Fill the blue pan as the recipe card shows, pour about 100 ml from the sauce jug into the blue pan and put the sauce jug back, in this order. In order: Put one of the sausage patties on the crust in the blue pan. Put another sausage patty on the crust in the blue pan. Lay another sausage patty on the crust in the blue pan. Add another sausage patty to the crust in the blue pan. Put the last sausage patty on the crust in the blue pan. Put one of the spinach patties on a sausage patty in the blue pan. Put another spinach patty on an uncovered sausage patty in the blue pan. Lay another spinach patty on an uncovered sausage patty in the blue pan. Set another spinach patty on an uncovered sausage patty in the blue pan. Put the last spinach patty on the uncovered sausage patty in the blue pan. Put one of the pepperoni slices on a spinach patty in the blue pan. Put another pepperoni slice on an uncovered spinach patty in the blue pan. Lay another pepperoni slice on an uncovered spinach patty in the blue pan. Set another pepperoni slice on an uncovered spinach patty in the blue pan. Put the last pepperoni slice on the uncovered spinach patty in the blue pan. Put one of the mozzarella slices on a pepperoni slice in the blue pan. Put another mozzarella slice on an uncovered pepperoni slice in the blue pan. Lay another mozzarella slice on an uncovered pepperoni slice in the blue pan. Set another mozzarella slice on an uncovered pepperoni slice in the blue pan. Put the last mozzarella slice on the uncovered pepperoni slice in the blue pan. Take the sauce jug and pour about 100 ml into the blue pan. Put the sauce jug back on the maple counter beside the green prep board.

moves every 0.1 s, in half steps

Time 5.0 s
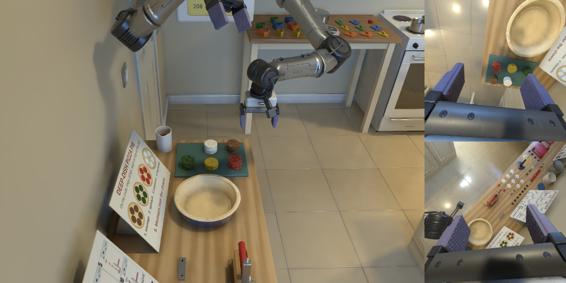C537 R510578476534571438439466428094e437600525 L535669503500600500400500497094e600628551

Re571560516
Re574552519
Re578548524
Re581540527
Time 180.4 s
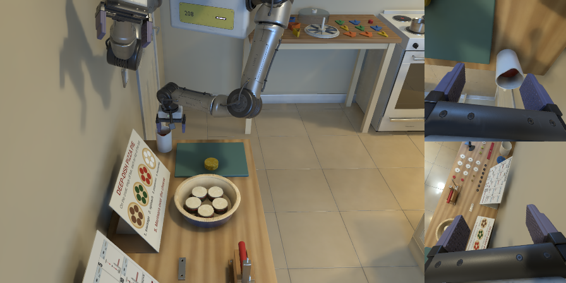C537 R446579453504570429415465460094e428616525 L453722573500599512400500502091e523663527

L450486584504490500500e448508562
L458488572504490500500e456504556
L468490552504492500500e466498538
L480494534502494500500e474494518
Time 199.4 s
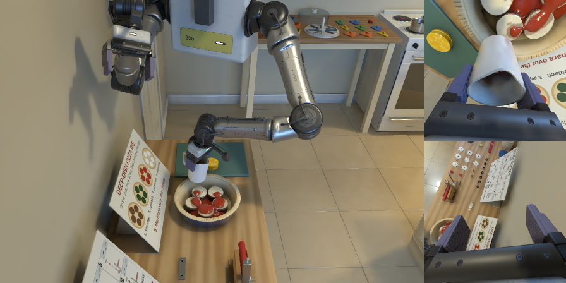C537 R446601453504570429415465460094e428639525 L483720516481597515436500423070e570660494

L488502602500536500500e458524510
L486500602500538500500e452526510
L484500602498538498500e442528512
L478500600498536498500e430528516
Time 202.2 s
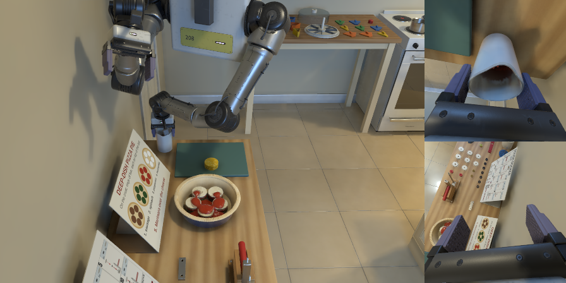C537 R446601454504570429415465460094e428639525 L444738586499599514400500493078e506679528

L498424506e484480478
L498420512e482482486
L500430520e484486496
L500450516
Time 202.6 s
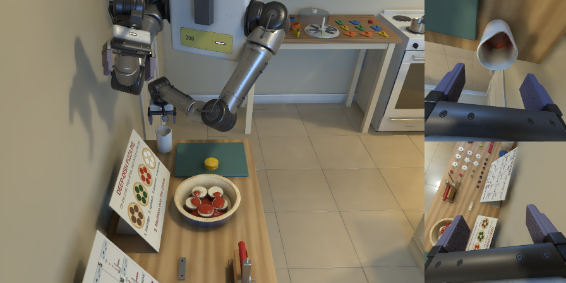C537 R446601454504570429415465460094e428639525 L444722589499599514400500493092e503675525

L498468512502500500500
hold
L500496502
hold
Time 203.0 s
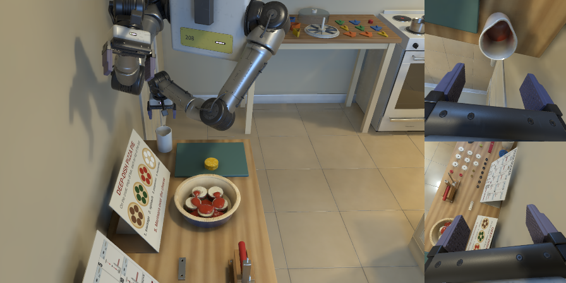C537 R446601454504570429415465460094e428639525 L443718590499599515400500493092e502674525

hold
hold
hold
hold
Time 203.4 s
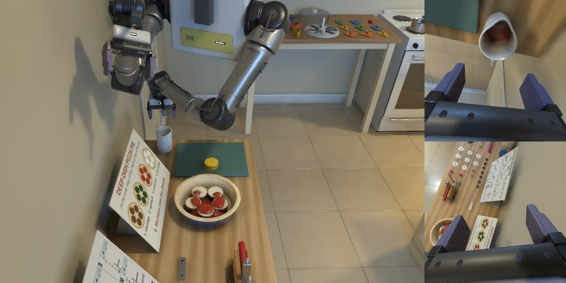C537 R446601454504570429415465460094e428639525 L443718590499599515400500493092e502674525

hold
hold
hold
hold
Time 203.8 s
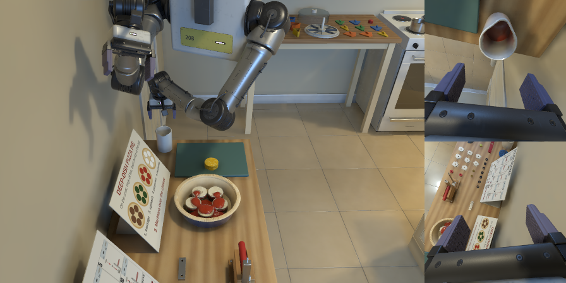C537 R446601454504570429415465460094e428639525 L443718590499599515400500493092e502674525

hold
hold
hold
hold
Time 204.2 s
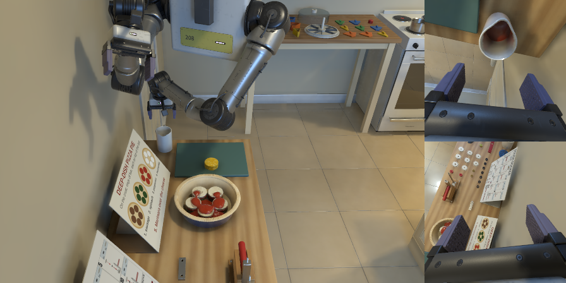C537 R446601454504570429415465460094e428639525 L443718590499599515400500493092e502674525

hold
hold
hold
hold
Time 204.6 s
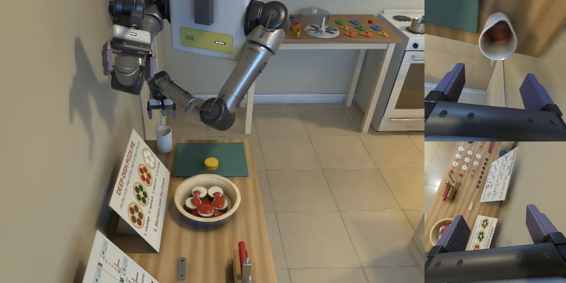C537 R446601454504570429415465460094e428639525 L443718590499599515400500493092e502674525

done
